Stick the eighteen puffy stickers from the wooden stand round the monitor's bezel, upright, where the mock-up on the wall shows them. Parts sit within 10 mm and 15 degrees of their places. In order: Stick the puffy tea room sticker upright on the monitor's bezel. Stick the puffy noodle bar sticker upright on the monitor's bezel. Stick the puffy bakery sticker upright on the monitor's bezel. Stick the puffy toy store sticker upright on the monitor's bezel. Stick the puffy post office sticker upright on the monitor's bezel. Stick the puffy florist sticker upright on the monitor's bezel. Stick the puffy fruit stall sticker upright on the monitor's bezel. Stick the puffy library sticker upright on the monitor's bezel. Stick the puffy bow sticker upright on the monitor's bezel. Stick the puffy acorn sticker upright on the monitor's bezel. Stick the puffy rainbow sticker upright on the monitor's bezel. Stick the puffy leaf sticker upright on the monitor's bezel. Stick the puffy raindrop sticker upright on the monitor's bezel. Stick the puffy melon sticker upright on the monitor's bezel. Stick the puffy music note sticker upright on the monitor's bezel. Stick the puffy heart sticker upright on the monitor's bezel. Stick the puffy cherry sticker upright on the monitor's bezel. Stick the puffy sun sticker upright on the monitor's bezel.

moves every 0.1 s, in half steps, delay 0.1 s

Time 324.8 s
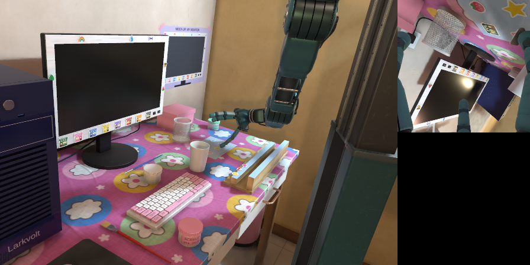C522 R531611560410544493509503401148t500416652i574543653m427542653e573564485

R529458520508480479500
R539450521509474473500
R545444523510472469500
R547444521510472467500
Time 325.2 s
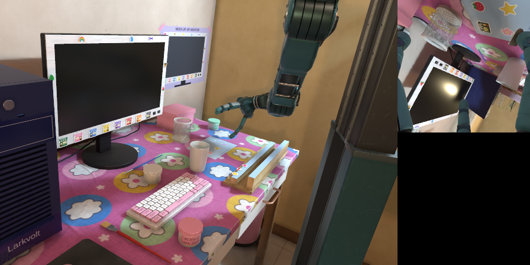C522 R540601564423561482528506404148t500416652i573542652m427542653e576557494

R550448517511474465500
R552456516511474463500i499500500
R559476511513476462500
R564498508515476464500
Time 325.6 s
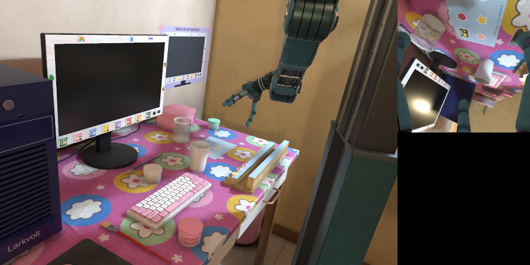C522 R552593567447581476547504412148t500416652i573542652m427542653e577549501

R566524504514480468500
R567540502514482470500
R565552500513484472500
R561554501515486474500i501500500
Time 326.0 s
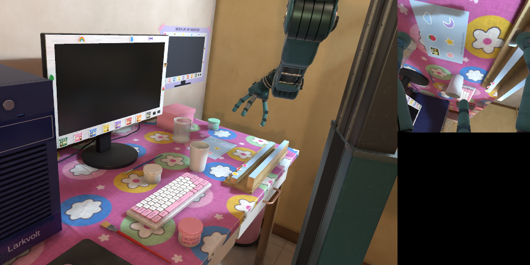C522 R567601568470593479560501420148t500416652i572542652m427542653e580548502

R557556500515486476500
R551554499514486478500
R539550497512490480500
R525548497509492483500
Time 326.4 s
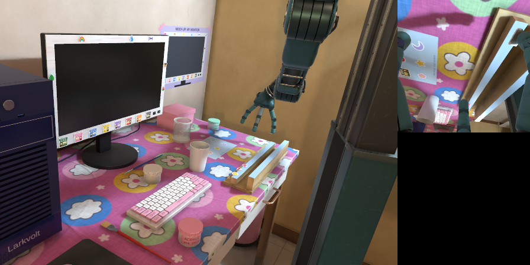C522 R579613568488598486567498426148t500416652i573542652m427542653e581550499

R513542496506494489500
R503532496505494493500
R500518498
hold
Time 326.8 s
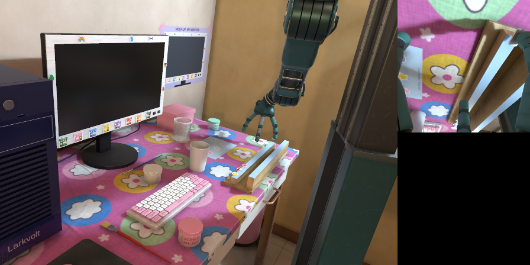C522 R581620567494599490570497429148t500416652i573542652m427542653e580552497

hold
hold
R504506499
R506510499
R506510501
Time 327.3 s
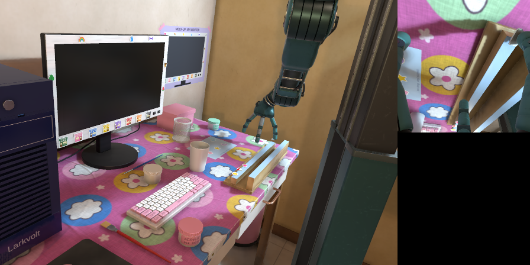C522 R581621567494599490570497428148t500416652i573542652m427542653e580552498

R504510501
R502510500
R500506500
R500504502i499500501
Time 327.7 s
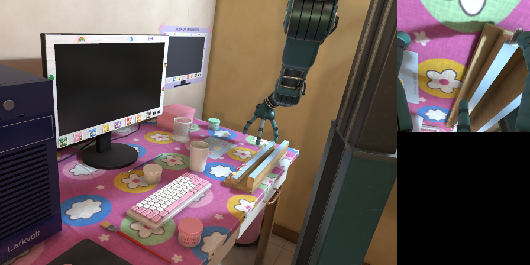C522 R582623567494599490570497428148t500416652i573542652m427542653e581551499

R500506502
R500506500
R500506500
R500506500
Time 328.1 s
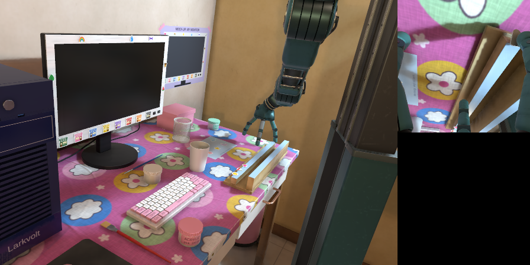C522 R582624568494599490570497428148t500416652i573542653m427542653e581550499

R500506500
Ri499499500
R500504500
hold
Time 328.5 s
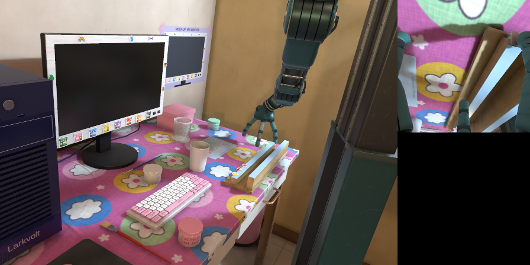C522 R582625568494599490570497429148t500416652i573542653m427542653e581549500

hold
Ri499500500
hold
hold
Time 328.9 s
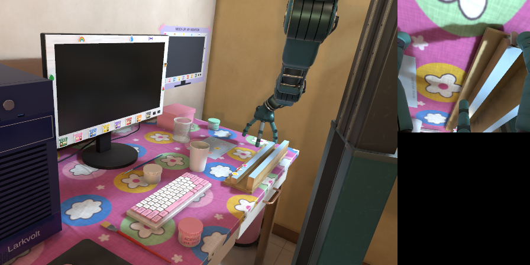C522 R582626568494599490570497429148t500416652i573542653m427542653e581549500

R498500498
hold
R498500498
hold
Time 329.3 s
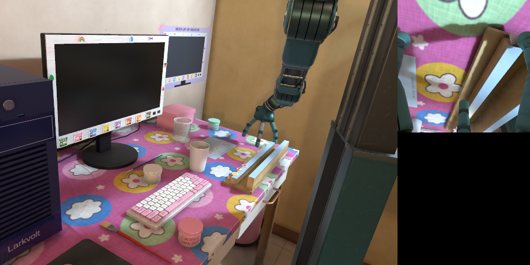C522 R582626568494599490570497429148t500416652i573542652m427542653e581550500

R502498500
R504496503
R503488505
R501478504
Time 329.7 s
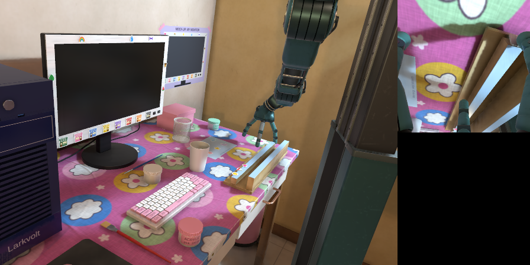C522 R582625568494599490570497429148t500416652i573542652m427542653e581549500

R502468502
R498466498
R489466492
R476468485
